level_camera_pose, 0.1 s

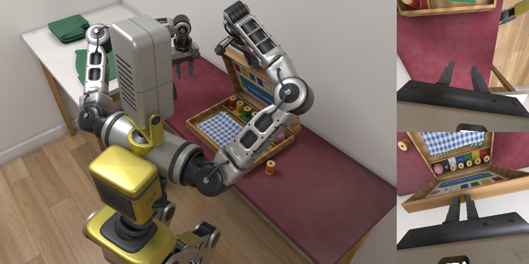R 162 630 952, 32 91 24, -61 1 79, 15. L -75 792 1127, 0 100 0, -93 0 -37, 40. Base. Camera 934, -2 70 71, 100 3 0
R541658488532591524439501579015 L481698532500600500407500463040 B500500500

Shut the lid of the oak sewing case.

R531663482527594520439501579010
